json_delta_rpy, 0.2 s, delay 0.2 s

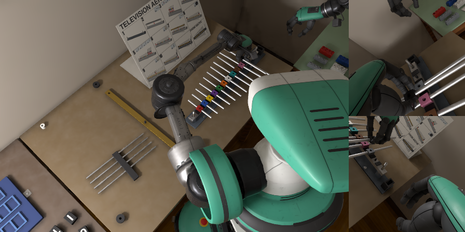R 585 -420 936, 5 6 -100, 62 78 8, 24, tips 15 27 124, 24 66 126, 6 66 126, -10 41 66, -21 39 60. L 573 -170 893, 4 -9 -100, -50 86 -9, 13, tips 15 -33 124, 24 -61 125, 7 -61 125, -10 -42 56, -22 -42 51. Base. Camera -100 360 1835, 46 -16 -87, -33 -95 0

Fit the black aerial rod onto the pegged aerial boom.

{"left": {"position": {"x": 2.3, "y": -11.8, "z": -7.4}, "grip": 0.01}}
